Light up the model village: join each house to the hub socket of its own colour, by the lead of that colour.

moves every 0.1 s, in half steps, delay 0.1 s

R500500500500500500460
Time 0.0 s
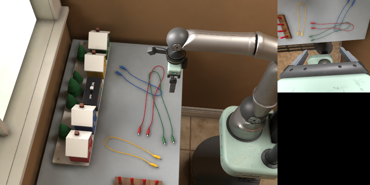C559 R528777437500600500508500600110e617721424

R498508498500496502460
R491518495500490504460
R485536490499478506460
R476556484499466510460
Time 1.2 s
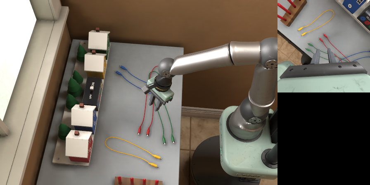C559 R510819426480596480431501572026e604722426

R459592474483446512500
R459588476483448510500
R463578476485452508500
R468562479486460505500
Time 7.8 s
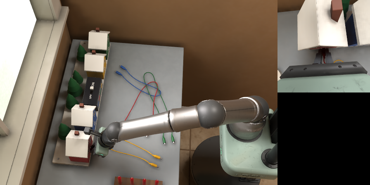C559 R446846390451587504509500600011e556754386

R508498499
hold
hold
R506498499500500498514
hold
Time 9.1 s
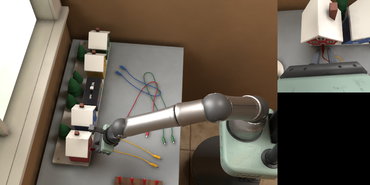C559 R452841391451587500501500600025e560749389

R576474534500448498500
R587484541500440498500
R593492545500436500500
R597498544500434500500e542466594
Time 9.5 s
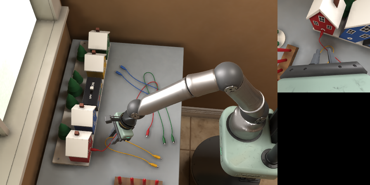C559 R469836399455587481462500592025e569735411

R597502544500434498500e538476572
R595506542498434498500e532486557
R589516541498434498500
R578528536500436498500
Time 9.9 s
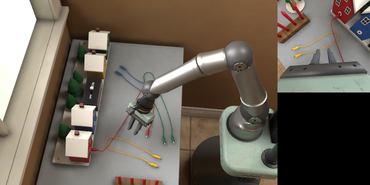C559 R493837409472587460418499557025e580729430

R564536532500444498500
R549544523500454498500
R534542517500464498500
R521530510498476498500
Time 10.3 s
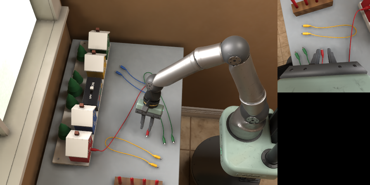C559 R504845414487587453404500526025e577730435

R511516505500488500500
R504506502500496500500
hold
hold
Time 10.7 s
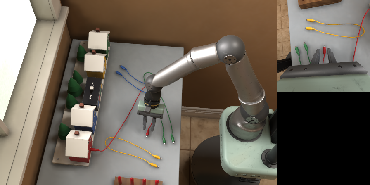C559 R506848415491587451402500518025e574732438

hold
R498510498502502500500
R498520498502504500500
R498528496500506500500
R498532496500506500500
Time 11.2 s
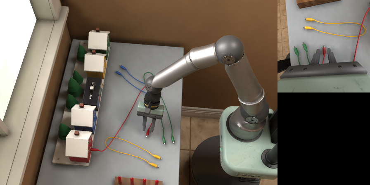C559 R506851415490587452402500520025e572733438

R498526498
R500516500
hold
R500502500500502500475
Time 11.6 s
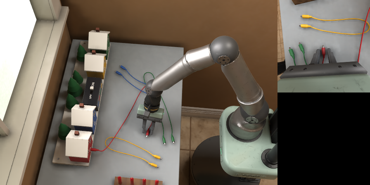C559 R505856415489587452402500522025e569735439

hold
hold
hold
hold
R500494500
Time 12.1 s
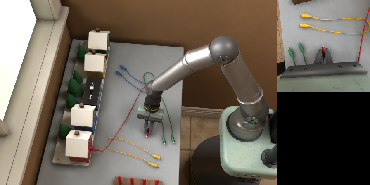C559 R505856414489587453403500523011e569735439

R498484502500502500500
R491470509500512500500
R482458518500522500500
R469448529500536500500
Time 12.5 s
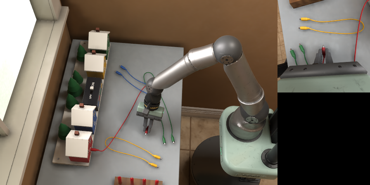C559 R504851416486587453404500529011e572733438

R458440539500550500500
R449444548500560500500
R441454552500564500500
R436470559500564500500
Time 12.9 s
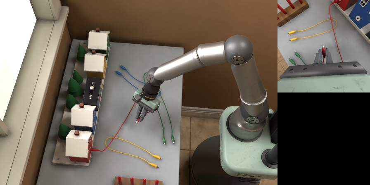C559 R494839425469587463424500565011e580729435

R432482563502566500500
R428494566502568500500
R428502566500566502500
R430508566500562502500
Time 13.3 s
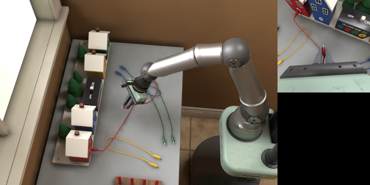C559 R479836440455588483465500594011e577730432

R436510559502556500500
R446518544502544500500
R459526530500532502500
R474532519500518500500
